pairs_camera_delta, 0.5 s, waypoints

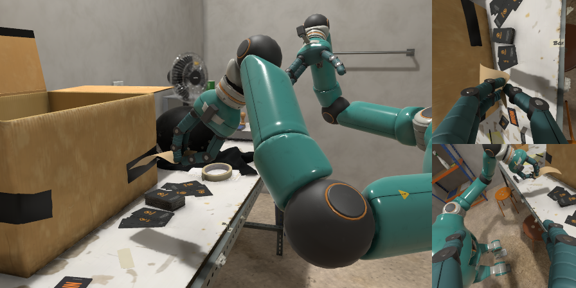R 234 -157 880, -22 76 -61, -80 22 56, 126, tips 0 -75 146, 12 74 147, -12 74 147. L -59 23 687, -55 69 47, 69 69 -22, 0, tips 0 6 147, 12 -6 148, -12 -5 148. Camera 1096, -1 -97 -22

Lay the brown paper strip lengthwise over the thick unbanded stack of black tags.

R: position x=+0 y=+0 z=+0 rotation rx=-0.1 ry=+0.0 rz=+0.0 | L: position x=-12 y=-22 z=+122 rotation rx=+0.6 ry=+5.5 rz=+2.3 thumb thumb_x=+0 thumb_y=-6 thumb_z=-3 index index_x=+0 index_y=+5 index_z=-2 middle middle_x=+0 middle_y=+5 middle_z=-2
